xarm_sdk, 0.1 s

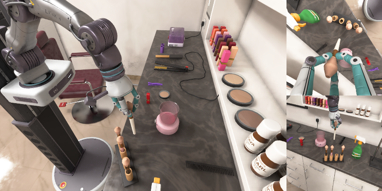R 529 -155 306, 25 -8 -97, -27 95 -15, 9, tips 0 -12 121, 9 5 121, -9 5 120. Camera 637 -450 654, -15 72 -67, 98 18 -3
arm.set_servo_cartesian([528.5, -155.4, 306.3, -171.1, 12.2, -162.1])
arm.set_gripper_position(62)
arm.move_thumb(0.0, -12.2, 121.3)
arm.move_index(9.0, 5.2, 120.5)
arm.move_middle(-9.2, 5.3, 120.4)

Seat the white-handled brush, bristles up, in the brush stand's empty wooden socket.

arm.set_servo_cartesian([504.5, -196.0, 304.5, -171.9, 10.3, -165.7])
arm.set_gripper_position(71)
arm.move_thumb(0.0, 6.6, 109.8)
arm.move_index(-12.5, -7.7, 102.7)
arm.move_middle(12.2, -7.7, 103.9)
